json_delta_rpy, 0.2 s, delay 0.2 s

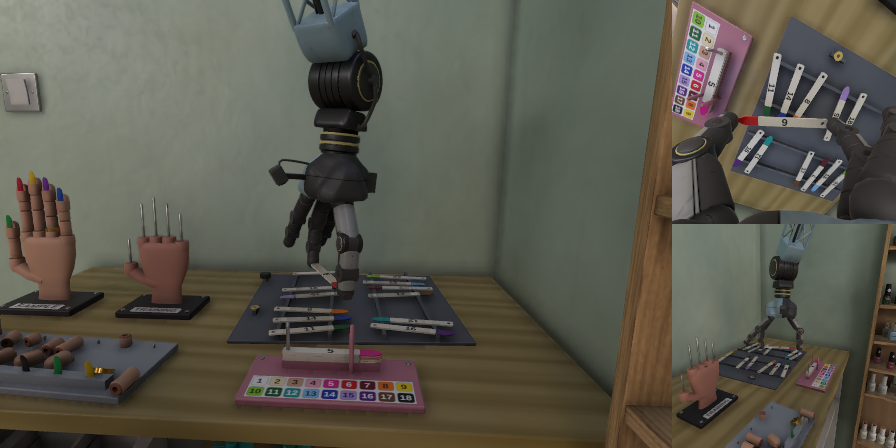R 467 -495 105, 1 10 -100, 98 18 2, 122, tips 0 -75 177, 30 124 157, 0 70 180, -30 126 156. Base. Camera -134 -397 284, 97 -18 -18, -18 -98 0

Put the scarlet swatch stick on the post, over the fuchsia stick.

{"arm": {"position": {"x": -38.4, "y": 3.5, "z": -0.5}, "rotation": {"roll": -0.1, "pitch": 0.0, "yaw": 20.9}, "grip": 0.71}}
